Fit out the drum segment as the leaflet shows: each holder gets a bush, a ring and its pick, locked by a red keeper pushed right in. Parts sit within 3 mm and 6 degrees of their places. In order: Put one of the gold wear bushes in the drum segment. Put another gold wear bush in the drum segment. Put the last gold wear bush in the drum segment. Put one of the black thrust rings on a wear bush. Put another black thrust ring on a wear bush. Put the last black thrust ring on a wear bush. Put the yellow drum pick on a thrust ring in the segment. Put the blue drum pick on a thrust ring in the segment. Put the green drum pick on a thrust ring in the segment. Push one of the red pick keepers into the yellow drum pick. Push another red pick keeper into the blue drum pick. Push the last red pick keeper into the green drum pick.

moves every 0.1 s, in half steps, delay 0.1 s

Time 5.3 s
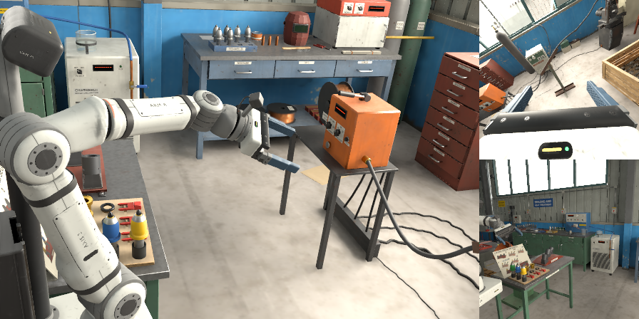C527 R546620499592539509496530405110e427593431

R498500504 B537491441
B532487462
B525486478
R503502498500498500500 B516487484
R486496511 B510486494
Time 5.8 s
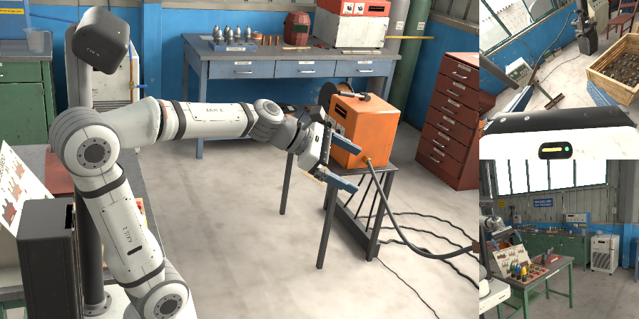C527 R572622483591540492479531407110e437593440

hold
B504485504
B506485507
B509485510
R503500498 B512485515
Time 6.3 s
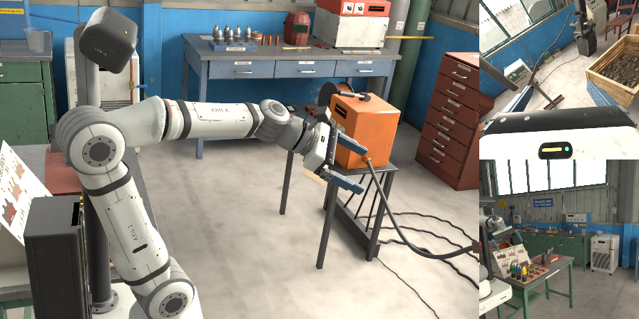C527 R573621484592539492479531407110e440593440

B515486520
B517486527
B520486535
B524487543
B527488552
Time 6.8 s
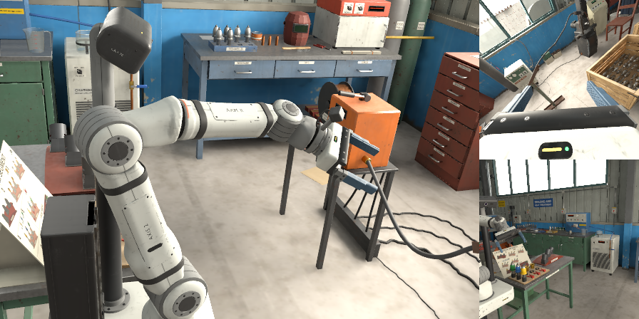C527 R581621486592539492479531407110e448593442

B529489558
R498500501 B532489562
B534491567
B537491571
B539492574
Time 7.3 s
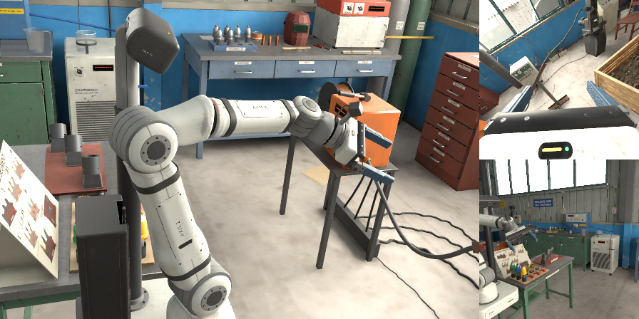C527 R593621498592539498485531406110e463593445

B542494577
R501500502 B544495580
B546496582
R501500502 B547498585
B549499586
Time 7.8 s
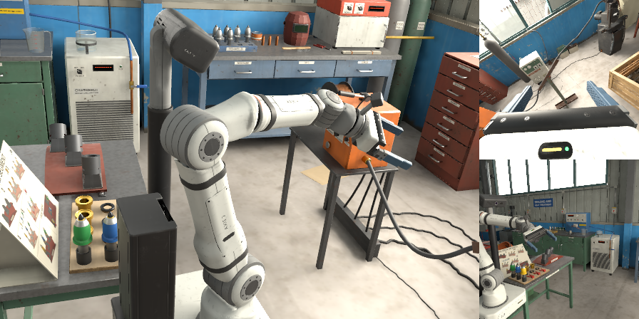C527 R607621520591539509496531405110e485593452

B551501586
B553502586
B554503585
B555504586
B558506589
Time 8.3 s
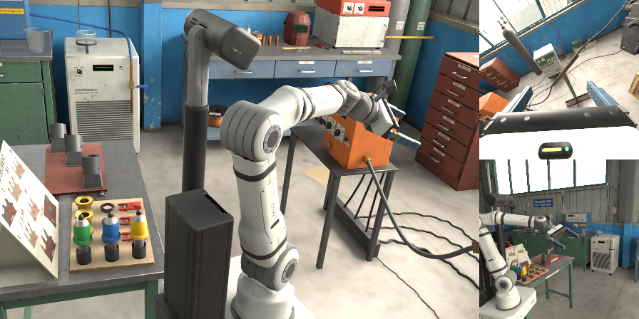C527 R620621550589540524512531406110e511593463

R499500503 B560507588
B560507586
B560508585
B562510582
B563511578
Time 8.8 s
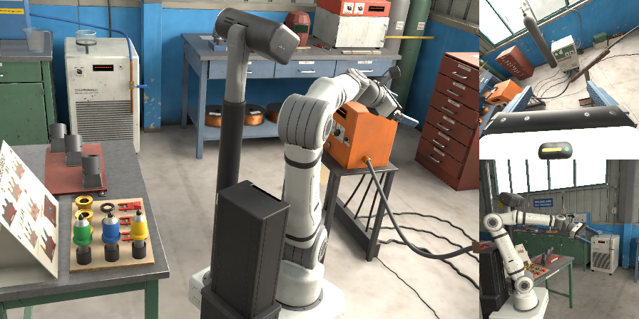C527 R628621588582539542531531410110e538593481

B563511574
B565512573
B565511567
B563510561
R503498493 B563510558
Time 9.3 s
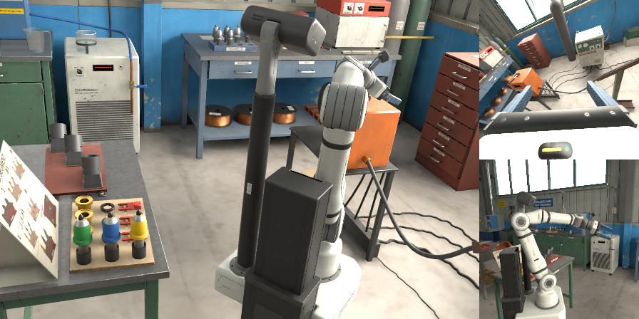C527 R626621633571540559550530419110e563593507

B564512553
B563510550
B563509548
B565511548
B563509548
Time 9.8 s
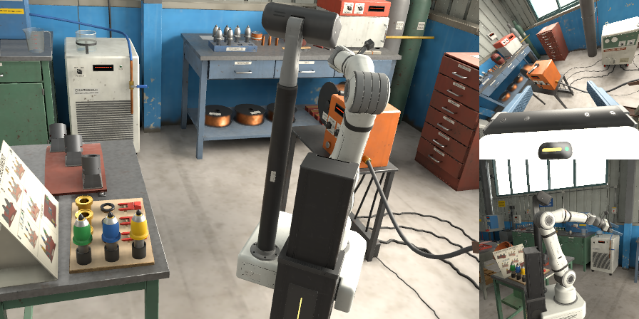C527 R618620670557539572566531431110e581593536

B561507546
B562509545
B559508546
B556506545
B555508546
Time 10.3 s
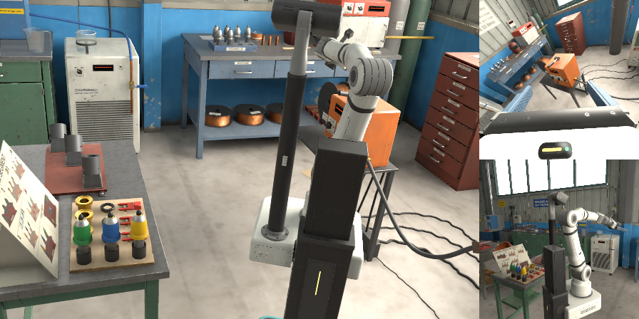C527 R604622709544540581577530444110e593593568

B555509545
B552507541
B550507539
B548508537
B545507536
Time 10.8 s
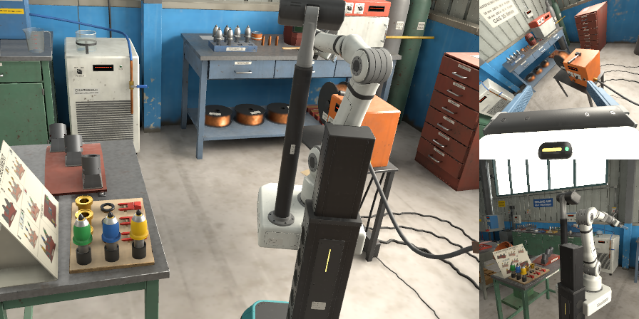C527 R588621737529539587585531457110e599593597

B542507535
R504498495 B540507531
B538507529
B535507527
B533507525
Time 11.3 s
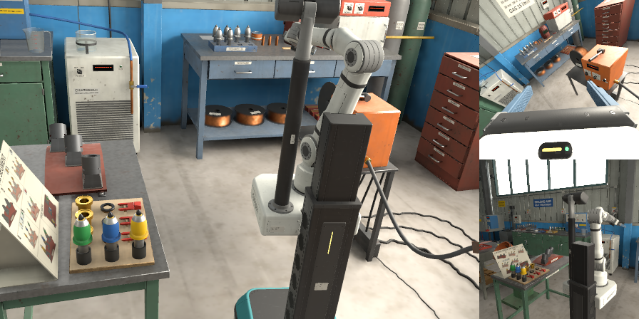C527 R570621759518540590590530469110e600593622

B531507522
B528506519
B525506517
R503498498 B523506514
B521507512
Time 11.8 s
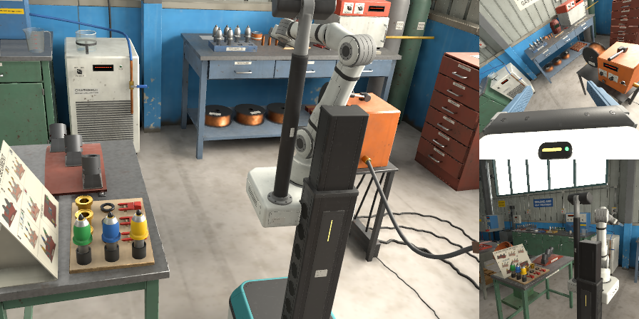C527 R556621772508539591593531478110e599593639

B518506509
B514506508
B512506507
B509506507
B506506506
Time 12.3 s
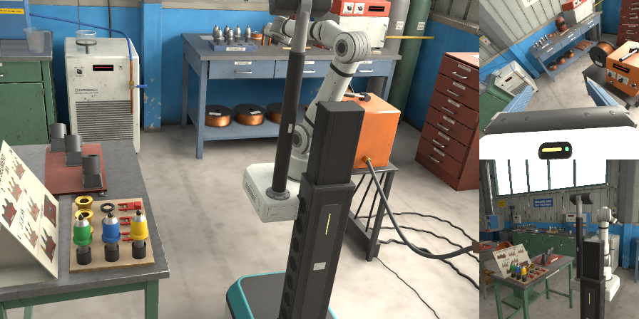C527 R548621780505539592594531482110e597593649

B503506506
B502506507
B505507514
B511507523
R497502502 B517506531
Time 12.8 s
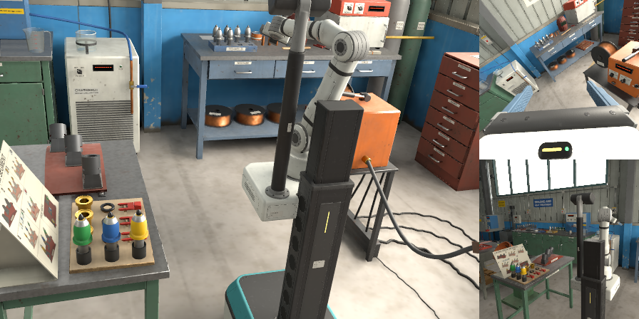C527 R546621782503539592594531484110e597593651

B523506540
B529506550
B535505558
R497502502 B539504565
R500500500 B543504577
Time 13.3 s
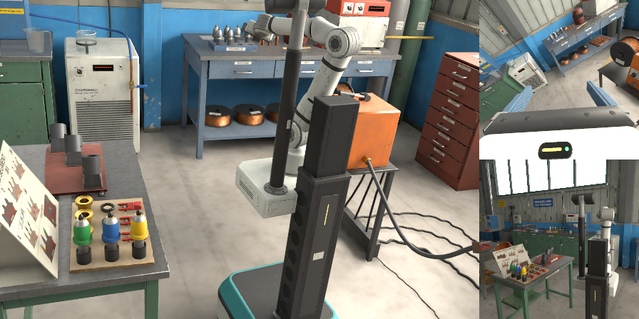C527 R523621787490539591595531497110e593593665

B546505586
B547504593
B549505601
B552507605
R487504501 B549504602
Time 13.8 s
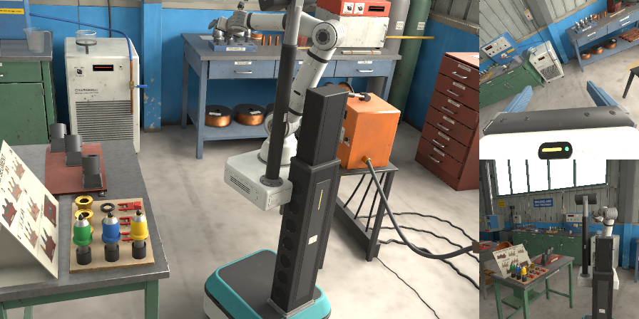C527 R485621790467539586593531522110e582593690

B546503604
B548509598
B545507587
B538501576
R526490505 B537505569
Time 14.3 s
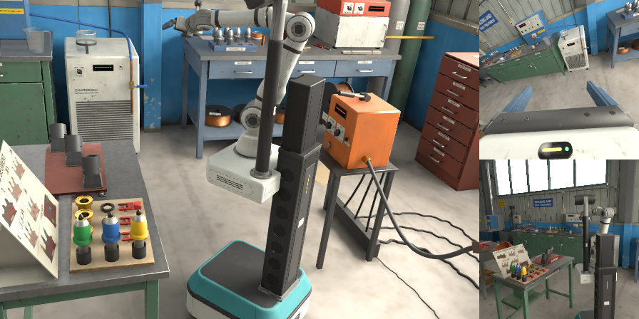C527 R437622777443540571582530549110e564593714

B533508557
B526503544
B522504535
R504498500 B516506519
B509506511
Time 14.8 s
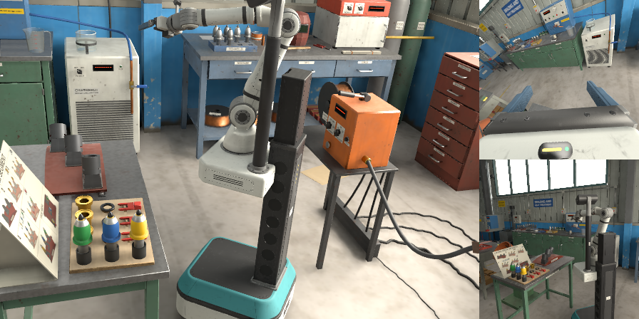C527 R416621764429539558570531565110e550593725

R509496507
R508496502
hold
hold
hold
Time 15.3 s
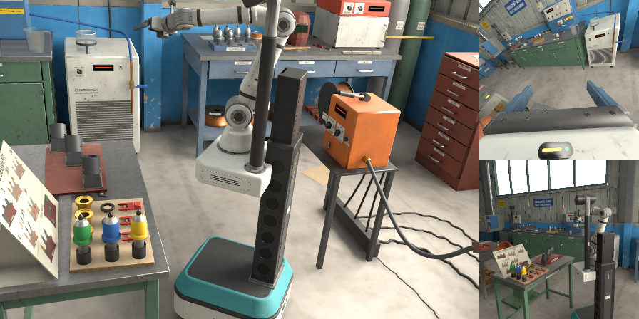C527 R412621763428539557569531566110e547593727

hold
hold
hold
hold
R497512479501494497480 B500500500
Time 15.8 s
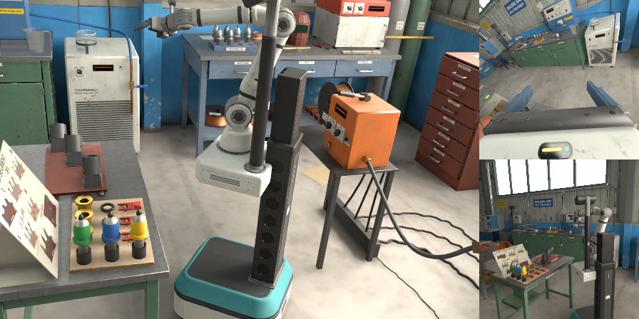C527 R412621763428539557569531566110e547593727

R493526457500486496500
R487540431499478491500
R487550412500472488500
R486558399502466487500
R484562395502466485500
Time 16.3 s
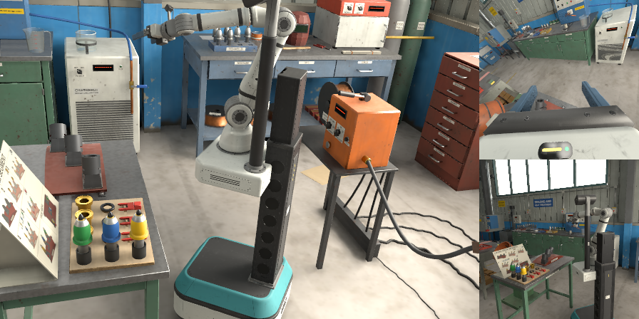C527 R410628750423543547561527575090e547593731

R484562395502466485500
R484562395502466485500
R484562395504466484500
R486560394504468484500
R486562394504470484500
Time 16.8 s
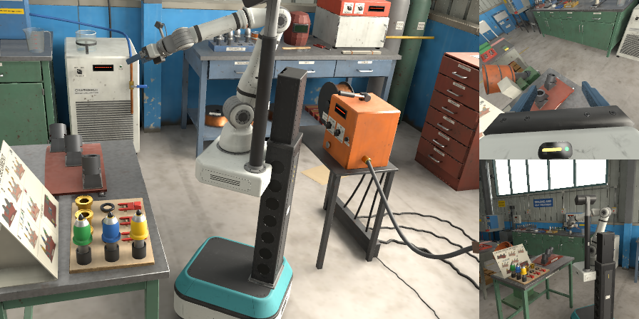C527 R407644723419553525539517590090e541591736

R487562396504470484500
R487562396504470484500
R487562396505472485500
R487562396505472485500
R489562395505474485500
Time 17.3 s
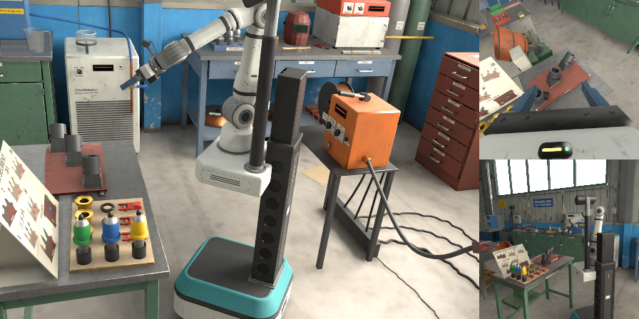C527 R404660696423563507517509598090e525588734

R488562398505476485500
R488560398506476487500
R489560399506476490500
R490558401504478491500
R490552413504480491500
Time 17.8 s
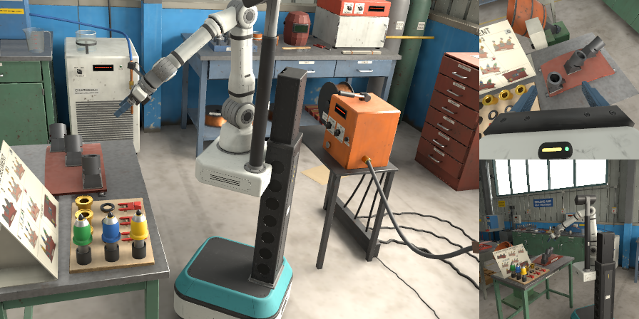C527 R401676670430571496496502600090e506588722

R491542426502484492500
R494530447501490495500
R496520463501492497500
R499512482
hold
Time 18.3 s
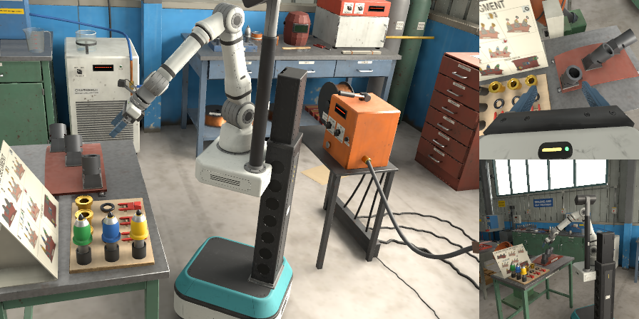C527 R400686652435576490484500599090e495591711

R500498500
R500498500
hold
hold
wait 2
R495514487500498500486
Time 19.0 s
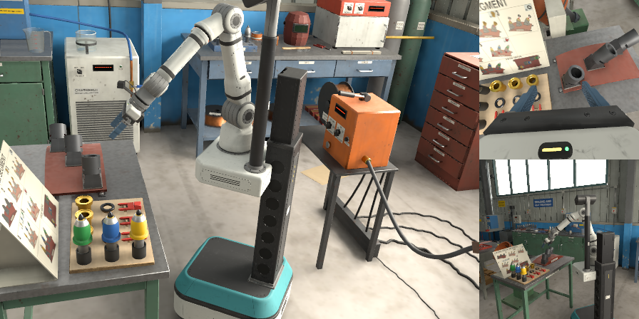C527 R399686652436576489483500599090e495591711

R488530472502498499500
R481550453503496498500
R477564442503496498500
R475572434502494499500
R473574430500494500500
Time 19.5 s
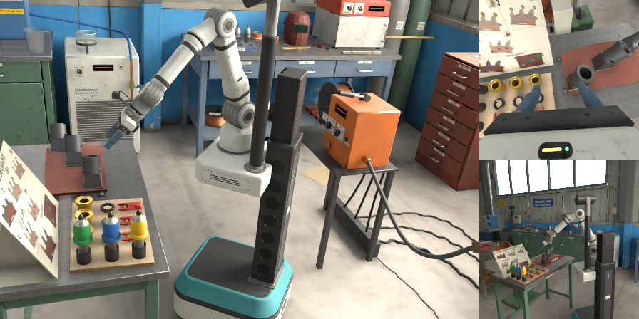C527 R396695643437577489481499598076e487595702

R473574428500494500500
R473574428500494500500
R473574430498494501500
R473572435496494500500
R474564445
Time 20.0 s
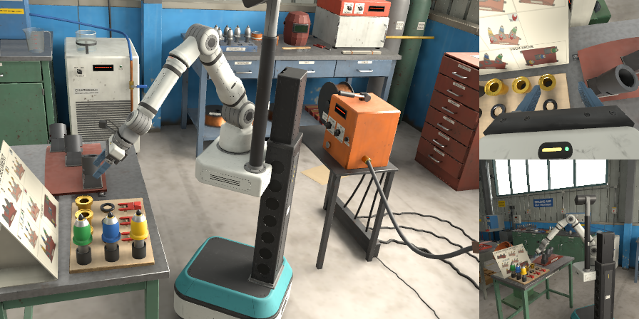C527 R389715625438577486476498597076e473607684

R478556459
R483542475498498501500
R489530486
R494514494
hold
